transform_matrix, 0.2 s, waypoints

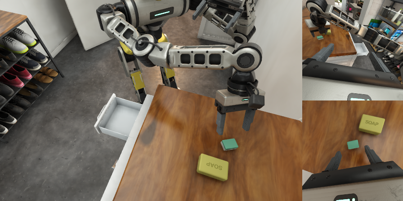R 666 -57 972, 46 -15 -88, -29 -96 1, 72. L 352 54 1111, 40 -86 -33, -91 -42 0, 110. Camera 748 -370 1422, -51 25 -82, 44 90 0
right matrix: 0.840 -0.293 0.457 0.666 -0.254 -0.956 -0.146 -0.057 0.480 0.007 -0.877 0.972; gripper: 0.072
left matrix: 0.143 -0.907 0.396 0.352 -0.300 -0.421 -0.856 0.054 0.943 0.004 -0.332 1.111; gripper: 0.110

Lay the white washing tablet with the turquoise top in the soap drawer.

right matrix: 0.840 -0.291 0.458 0.669 -0.254 -0.957 -0.143 -0.058 0.480 0.003 -0.877 0.967
left matrix: 0.143 -0.907 0.396 0.352 -0.300 -0.421 -0.856 0.054 0.943 0.004 -0.332 1.112
